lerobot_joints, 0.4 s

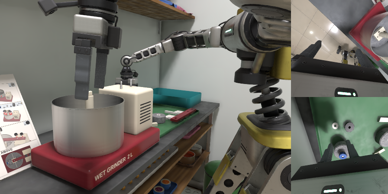R joints 88 52 -113 63 -79 68 108, 517 -418 89, 0 0 -100, -99 16 0, 42. L joints 95 70 -83 109 -88 97 45, 421 331 280, 10 1 -100, 10 -100 0, 110. Torso joints 422. Base. Camera 266 736 348, 13 -97 -20, -99 -13 3
{"right_j1.pos": 88.3, "right_j2.pos": 51.5, "right_j3.pos": -113.0, "right_j4.pos": 62.9, "right_j5.pos": -79.1, "right_j6.pos": 67.9, "right_j7.pos": 108.3, "right_grip.pos": 38, "left_j1.pos": 95.4, "left_j2.pos": 69.5, "left_j3.pos": -82.7, "left_j4.pos": 108.9, "left_j5.pos": -88.3, "left_j6.pos": 97.3, "left_j7.pos": 44.9, "left_grip.pos": 100, "t1.pos": 422.4, "forward.pos": 0.0, "left.pos": 0.0, "turn_left.pos": 0.0}

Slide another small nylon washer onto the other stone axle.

{"right_j1.pos": 82.6, "right_j2.pos": 51.5, "right_j3.pos": -110.7, "right_j4.pos": 55.9, "right_j5.pos": -78.4, "right_j6.pos": 65.6, "right_j7.pos": 74.1, "right_grip.pos": 38, "left_j1.pos": 95.4, "left_j2.pos": 69.5, "left_j3.pos": -82.7, "left_j4.pos": 108.8, "left_j5.pos": -88.3, "left_j6.pos": 97.3, "left_j7.pos": 44.9, "left_grip.pos": 100, "t1.pos": 422.4, "forward.pos": 0.0, "left.pos": 0.1, "turn_left.pos": 0.0}
